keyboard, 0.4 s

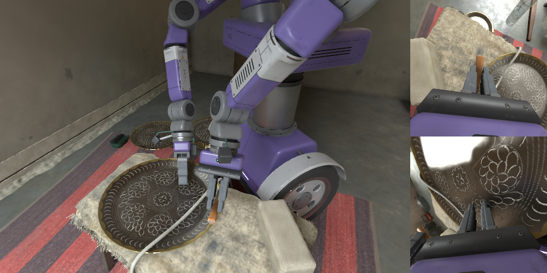R -72 536 559, 2 81 -59, -3 59 81, 16. L 22 434 375, -14 88 -45, -96 -1 28, 14. Camera 864, 0 55 84, 100 0 0

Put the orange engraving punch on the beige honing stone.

R> z2 L> d88 f4 s23 k1 q10 x14
